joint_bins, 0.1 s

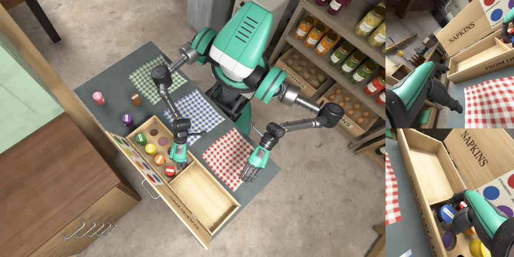R joints 103 15 -70 78 61 -75 31, 650 57 73, 0 0 -100, 87 49 1, 42, tips 16 17 124, 24 74 126, 6 73 125, -11 43 56, -22 42 51. L joints 70 99 -32 133 67 -60 51, 523 328 155, 34 2 -94, -94 -7 -35, 96, tips 15 12 123, 21 -106 124, 4 -106 125, -13 -107 122, -28 -104 102. Torso joints 113. Base. Camera 902 237 1264, -33 -18 -93, -59 81 5

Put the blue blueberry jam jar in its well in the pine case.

127 129 128 129 128 128 128 71 128 128 128 128 128 128 128 128 128 128 128 128 128 128 128 128 128 128 128 128 128 128 255 128 128 128 128 128 128 128 128 128 128 128 128 128 128 128 128 128 128 128
